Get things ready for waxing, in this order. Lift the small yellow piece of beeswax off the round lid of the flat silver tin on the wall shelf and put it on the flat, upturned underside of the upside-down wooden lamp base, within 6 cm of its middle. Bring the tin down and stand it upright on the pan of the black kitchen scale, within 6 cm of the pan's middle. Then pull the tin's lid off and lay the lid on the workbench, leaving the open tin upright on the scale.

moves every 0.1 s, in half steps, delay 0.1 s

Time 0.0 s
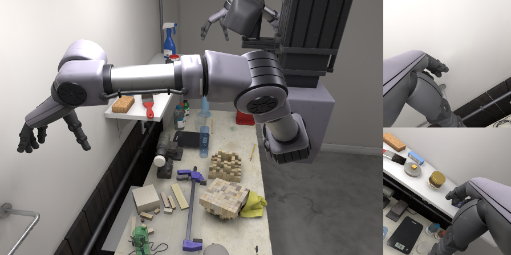C532 R532579584500600500401500513096t515488623i526605624m505606625r484606622l460602603e625575585 L429591375500600500599500486096t515512623i526395624m505394625r484394622l460398603e533549363

hold
Lm500502500
Lm500519499r501511501l500502501
Lm500544485r504542494l505524507
Lm500554462r505563467l511553495
Li500501500m500540457r503549448l512559467
Lm500516470r501520458l507536454
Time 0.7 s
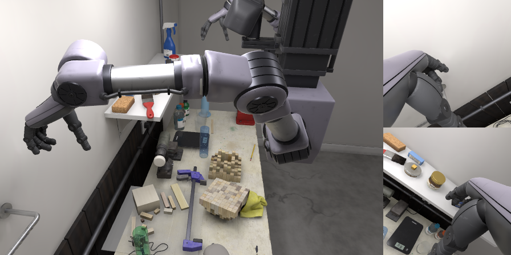C532 R532579584500600500401500513096t515488623i526605624m505606625r484606622l460602603e625575585 L429591375500600500599500486073t515512623i526395625m505453590r489458590l472453596e533549363

Lm500504488r500503480l501509467
Li500499500m500501494r500501493l499499486
Lm500500496r500500495l500499494
Rm500498500 Lm500500497
Rm500481499r501490501l500498501
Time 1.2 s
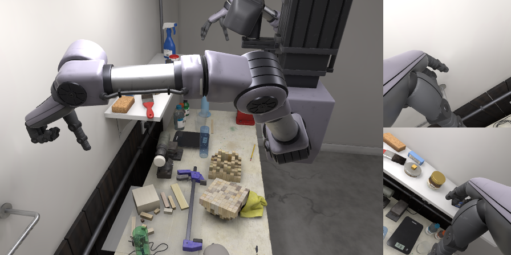C532 R532579584500600500401500513096t515488623i526605624m505606625r484606622l460602603e625575585 L429591375500600500599500486072t515512623i526395624m505456575r489460566l473462560e533549363

Rm500456485r504458494l505476507
Rm500446462r505437467l511447495
Ri500499500m500460457r503451447l512441467
Rm500484470r501479455l507464454
Rm500496488l501491467
